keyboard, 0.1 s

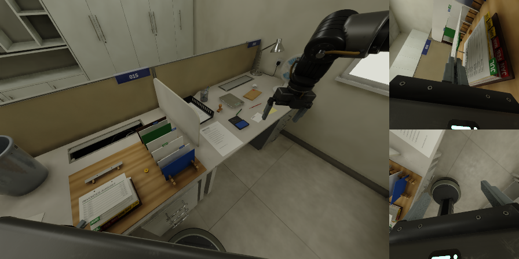R 347 348 399, 0 100 0, 99 0 -12, 110. L -458 652 86, 36 7 93, 7 99 -10, 4. Base. Camera 776, 0 72 69, 100 0 0

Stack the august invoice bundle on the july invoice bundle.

L> f2 x4
